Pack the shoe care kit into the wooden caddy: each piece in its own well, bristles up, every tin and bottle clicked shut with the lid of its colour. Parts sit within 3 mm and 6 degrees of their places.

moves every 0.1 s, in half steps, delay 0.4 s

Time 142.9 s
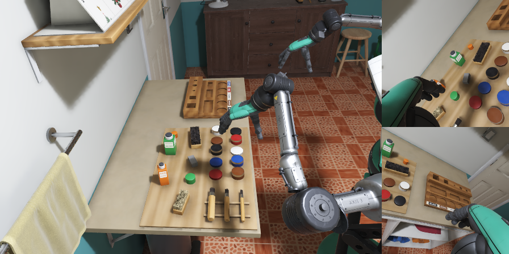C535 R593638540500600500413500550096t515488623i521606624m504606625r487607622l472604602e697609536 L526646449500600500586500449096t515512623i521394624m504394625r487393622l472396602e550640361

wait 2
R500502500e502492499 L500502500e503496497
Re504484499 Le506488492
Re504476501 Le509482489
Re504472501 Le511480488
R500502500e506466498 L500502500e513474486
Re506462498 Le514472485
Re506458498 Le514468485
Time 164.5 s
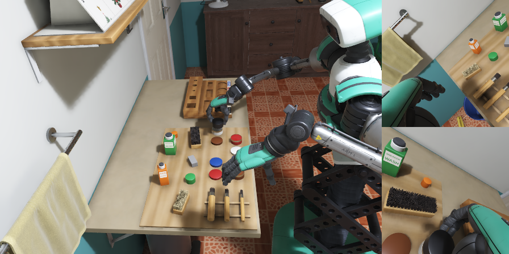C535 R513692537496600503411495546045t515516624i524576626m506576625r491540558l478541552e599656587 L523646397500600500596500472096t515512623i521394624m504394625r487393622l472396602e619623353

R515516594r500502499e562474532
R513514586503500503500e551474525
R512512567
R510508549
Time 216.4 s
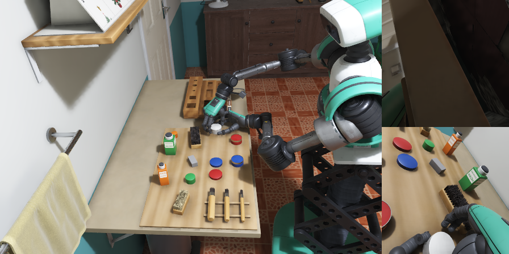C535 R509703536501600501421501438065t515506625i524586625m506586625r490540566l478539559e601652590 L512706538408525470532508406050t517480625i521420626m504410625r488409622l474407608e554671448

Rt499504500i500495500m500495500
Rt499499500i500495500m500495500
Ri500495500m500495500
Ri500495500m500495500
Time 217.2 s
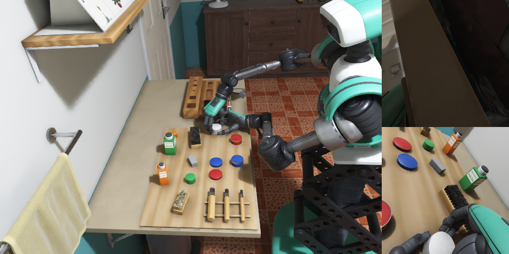C535 R509703536500600501421501438048t516510625i524573626m506573626r490540566l478539559e601652590 L512706538408525470532508406050t517480625i521420626m504410625r488409622l474407608e554671448

Rt500526495r500500497
Rt500527495i499485497m499485496r500500497l501500497
R499498502
R499494504i498486497r500500497
R501490504r500500497l500500498
R501486502
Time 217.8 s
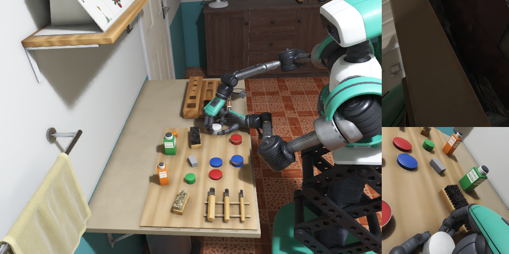C535 R509704536500600501421501438044t516513624i524572625m506573625r491540563l479539557e601652590 L512706538408525470532508406050t517480625i521420626m504410625r488409622l474407608e554671448

R499482502r499501497l500501498
R499482502
hold
Rr500501499l500501499
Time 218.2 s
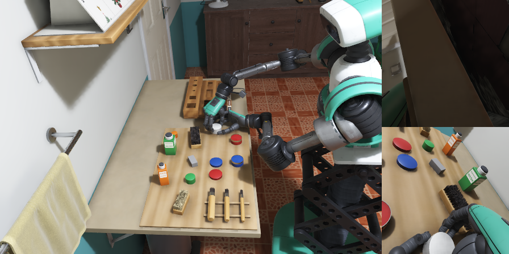C535 R509703536500600501421501438044t516513625i523571625m505572626r491540559l479539554e602652590 L512706538408525470532508406049t515479625i521420626m504410625r488409622l474407608e554671448

hold
hold
R500484500r500501499l500501499
R500478500
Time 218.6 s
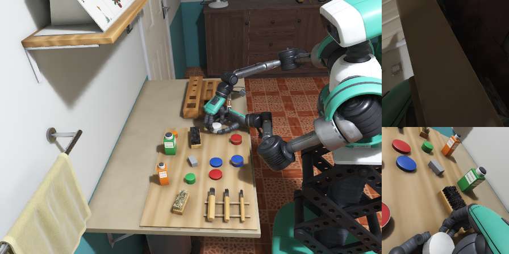C535 R509702536500600501421501438044t516513625i523571625m505572626r490541557l479541551e602652591 L512705538408525471532509406049t514479625i521420626m504410625r488409622l473407608e554671448

R498474501501498502500
R498474501t499527495r499502499
hold
Lt499509501
hold
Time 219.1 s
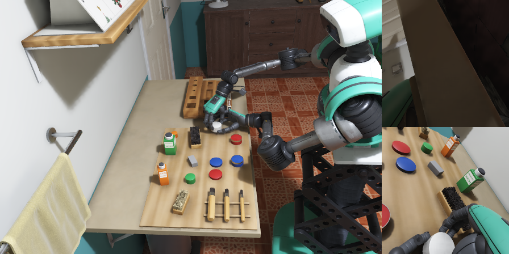C535 R509700536500600501422500438044t516513625i523571625m505572626r490542556l478542551e602651591 L512705538408525471532509406047t513478625i521422626m504410625r488409622l472407608e554671448

hold
R494492500 L518496505
R487486500 L541490511499500498500e517516508
R484480501499498502500 L555478509e523524501
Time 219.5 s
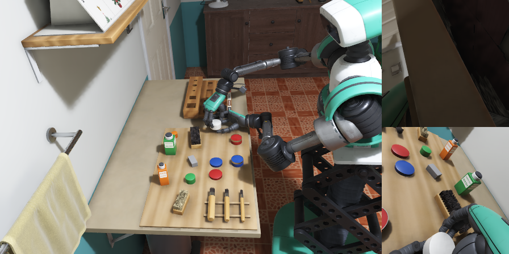C535 R509698536499600501422500438044t516513625i523571625m505572626r490543555l478542550e602651591 L512706538408525471532508406037t517474624i521433625m504410625r488409622l472407608e554671448

R485482505 L555466494
R483482520500504500500 L540446467
R479486542500508500500 L524434441
R473486564499510502500 L505432424502498499500
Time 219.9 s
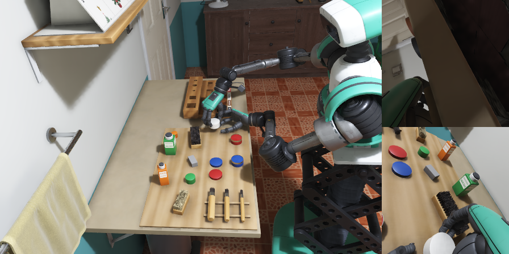C535 R506695536499600501422499437044t514513625i523571625m505572626r490543555l478542550e600650590 L519704539408526470532508406041t516478624i521433625m504410625r488409622l473408608e557674448

R472486581499510502500 L493440419503496497500e469486430
R479486592501510502500 L484454432509490489500
R491490597501512502500 L480468446518482482500
R511494601499518504500e541484525 L471468438522478477500
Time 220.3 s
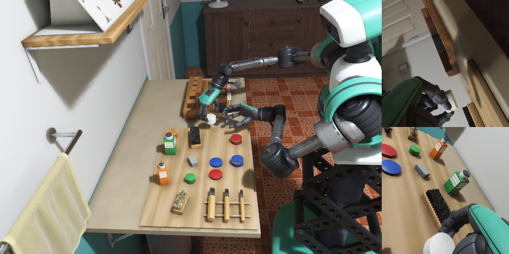C535 R502692544498600500419498441044t514513625i523571625m505572626r490543555l478542550e599649591 L524692528408527471532508406041t516478624i521433625m504410625r488409622l473408608e554674438

R530500602498524507500e560484534 L465464423524480476500
R542502598500524506500e568484534 L459458412524480476500
R548504592499522504500 L459460410522480475500
R549504594499520504500 L457458411522480475500
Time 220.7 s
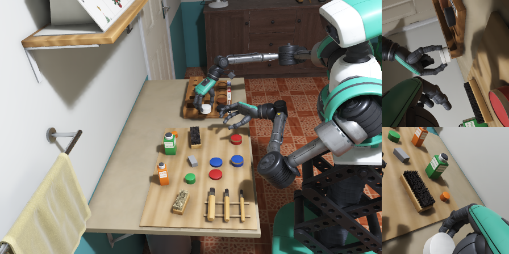C535 R500690567495600500413496451044t514513625i523571625m505572626r490543555l478542550e604646594 L519683512417544466545515412041t516478624i521433625m504410625r488409622l473408608e551673427

R549506594499520502500t502528495i499487497 L457460412522480477500
R547506597497520503500 L459460412522480477500e505478432
R546504593497520505500 L459458410522480477500
R544506585499520504500 L459458410524480476500
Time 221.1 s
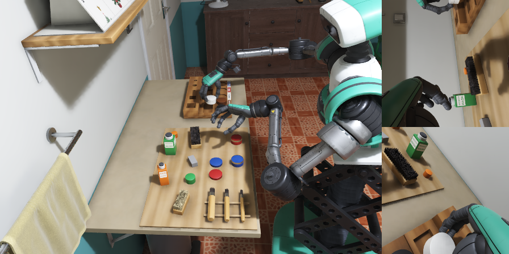C535 R509691585492600500407492464044t514513625i523571625m505572626r490543555l478542550e619643601 L512676495430562464558520421041t516478624i521433625m504410625r488409622l473408608e551671411

R536512571501516502500 L459462410524480476500e507464433
R522524546500510500500 L460462414522480475500
R510536520 L461464418522480475500
R504526505t503528494 L468470426524480474500
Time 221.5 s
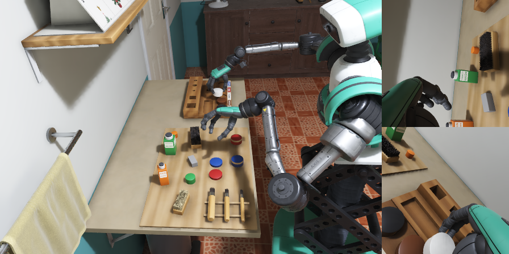C535 R520693607488599499403489480044t514513625i524571625m505572626r490543555l478542550e630639603 L503668474450581469573521435041t516478624i521433625m504410625r488409622l473408608e553666397

L474474433524482476500
R500498500 L481474437522482477500
L487476435520482477500
L492474425517484480500
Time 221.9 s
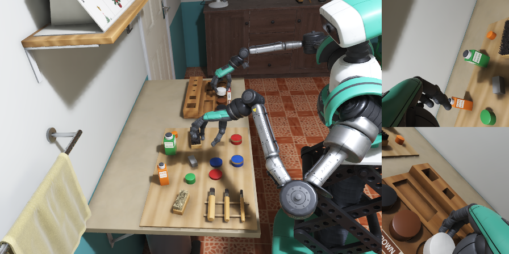C535 R522698611489599500402489483044t514513625i524571625m505572626r490543555l478542550e632639603 L497662460468592477584516448041t516478624i521433625m504410625r488409622l473408608e555660386

L502472414514488483500
L515470404509492489500
L529472400507494494500
L544474402505494494500e569496452
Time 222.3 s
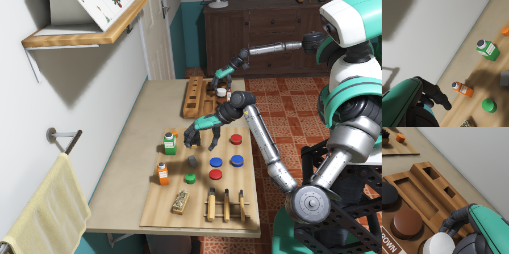C535 R522698611489599500402489483044t515513624i524571625m505572626r490543555l478542550e632639603 L494657446486598489591509460041t516478624i521433625m504410625r488409622l473408608e559657379

L554478407505496494500e564522477
L564482412504496493500e558542493
L569488415504496493500e562534492
L570488419504496493500e566516485
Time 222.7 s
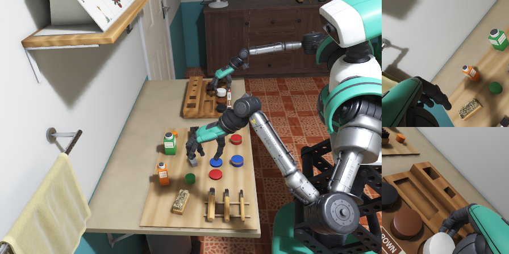C535 R522698611489599500402489483044t515513624i524571625m505572626r490543555l478542550e632639603 L500651425492600495594506466041t516478624i521433625m504410625r488409622l473408608e572654367

R500498500501500502500 L567488424503496491500e566504483
L555490438502496493500e552500487
L539494455503496495500e539498491
L520500477501498496500e519498494
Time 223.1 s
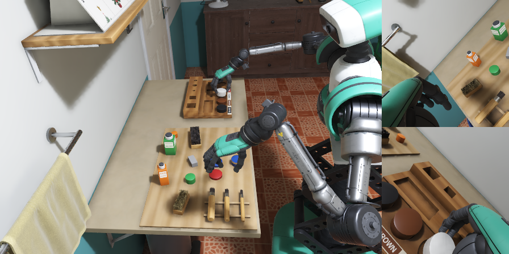C535 R522698611489599500402489483044t515513624i524571625m505572626r490543555l478542550e632639603 L514648407496600499595504469041t516478624i521433625m504410625r488409622l473408608e586661365

R500498500 L506500492
hold
hold
R500490500500502500500
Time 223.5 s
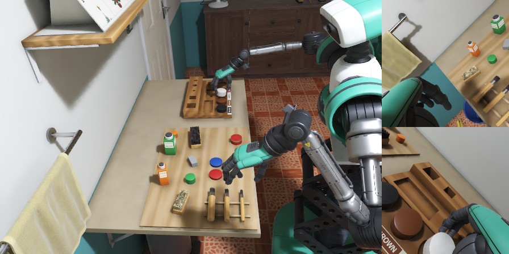C535 R522698611488599500402488483044t515513624i524571625m505572626r490543555l478542550e632639603 L523646397499600501596501471041t516478624i521433625m504410625r488409622l473408608e594662363

R500484500500508500500
R499486498500516500500
R499496498500524500500
R499502498499528498500
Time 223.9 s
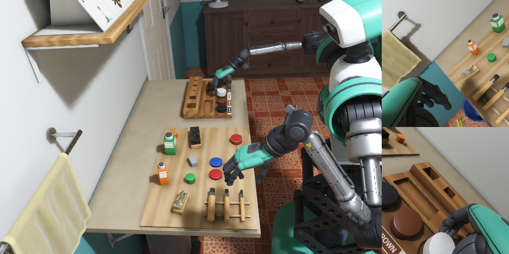C535 R522698611488599500402488483044t515513624i524571625m505572626r490543555l478542550e633639603 L523646397499600501596501471041t516478624i521433625m504410625r488409622l473408608e594661363

R500504500499530498500
R500504500500530500500
R499504498500528500500
R501504498500522500500
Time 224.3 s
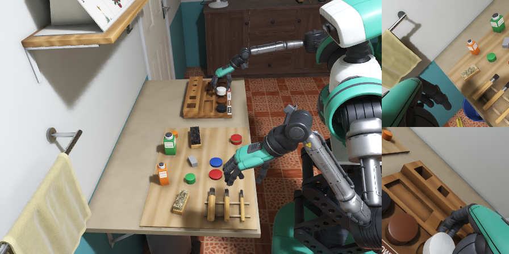C535 R522696611489599502401489499044t515513624i524571625m505572626r490543555l478542550e634637604 L523646397500600501596501471041t516478624i521433625m504410625r488409622l473408608e594661363

R502504499500514500500
R500502500500508500500t503528495
hold
hold
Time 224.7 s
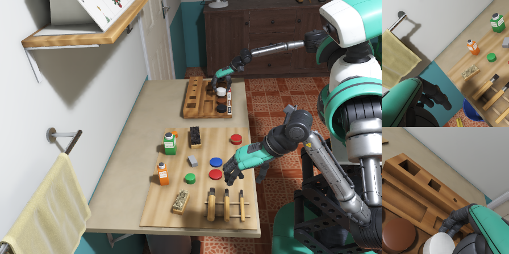C535 R522697611489599504402489519044t515513624i524571625m505572626r490543555l478542550e634637604 L523646397500600501596501471041t516478624i521433625m504410625r488409622l473408608e594661363

hold
R500506500
R500512500
R502514499
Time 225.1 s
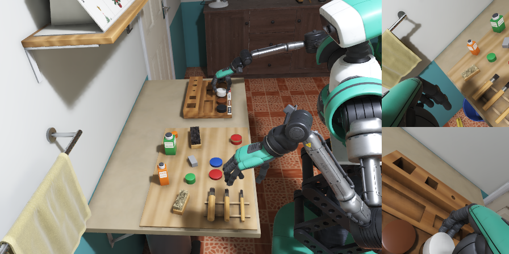C535 R522698611489599504403489522044t516513625i524571625m505572626r490543555l478542550e634638604 L523646397500600501596501471041t516478624i521433625m504410625r488409622l473408608e594661363

R504510499
R508506498
R508504498
R502506499498500492500
